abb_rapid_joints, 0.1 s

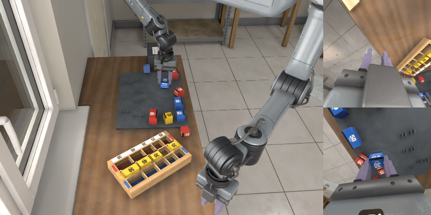R joints 18 68 -120 117 15 -47 -124, -1 -317 114, 0 0 -100, 56 -83 0, 37. L joints 5 -2 1 91 -21 -97 20, 460 212 204, 0 0 -100, 0 -100 0, 30. Torso joints 623. Base. Camera 895 374 946, -59 -46 -66, -63 78 1
T_ROB_R: MoveAbsJ [17.9,68.1,-119.9,116.5,14.7,-46.8,-123.7], vmax, fine, tool0;
T_ROB_R: g_MoveTo 37.4;
T_ROB_L: MoveAbsJ [5.3,-2.3,1.4,91.4,-21.0,-97.0,19.8], vmax, fine, tool0;
T_ROB_L: g_MoveTo 30.3;
Set_torso [623.1];
Set_base [0.0,0.0,0.0];

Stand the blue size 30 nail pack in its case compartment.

T_ROB_R: MoveAbsJ [19.1,68.4,-114.4,120.8,5.9,-51.1,-108.1], vmax, fine, tool0;
T_ROB_R: g_MoveTo 34.8;
T_ROB_L: MoveAbsJ [5.3,-2.3,1.4,91.4,-21.0,-97.1,19.9], vmax, fine, tool0;
Set_base [0.0,-0.1,0.0];
